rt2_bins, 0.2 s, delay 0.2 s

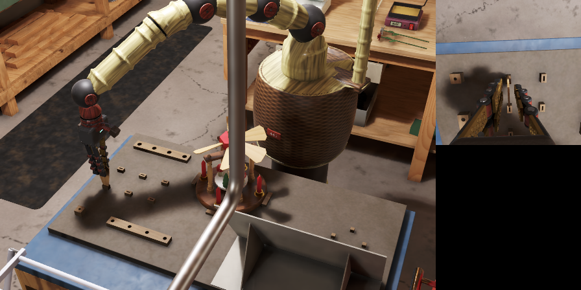R 780 -259 115, -1 0 -100, -96 -28 1, 22. Base. Camera 1538 907 1245, -59 -52 -62, -65 76 -3

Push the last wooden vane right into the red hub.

0 127 128 129 128 128 128 212 128 128 128
